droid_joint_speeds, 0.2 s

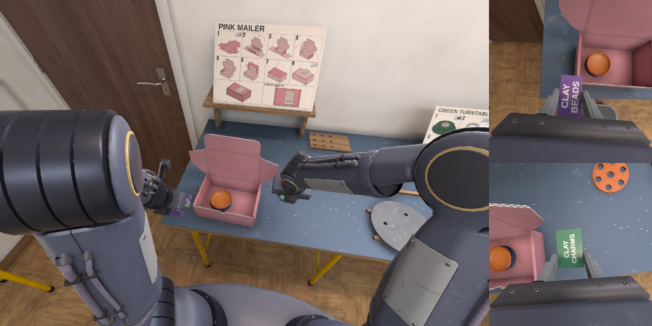R joints -33 34 -8 113 -46 32 65, 458 -62 145, 34 -2 -94, -6 -100 0, 49. L joints -62 28 -91 137 -114 -23 93, 366 286 150, 43 -2 -90, -5 -100 0, 44. Torso joints 529. Base. Head 10 48. Camera 49 15 741, 66 12 -74, 17 -98 0

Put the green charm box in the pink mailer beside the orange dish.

[0.00, 0.00, 0.00, 0.00, 0.00, 0.00, 0.00, 0.58, 0.00, 0.00, 0.00, 0.00, 0.00, 0.00, 0.00, 0.63, 0.000, -0.075, 0.253, 0.02, 0.00, 0.00]
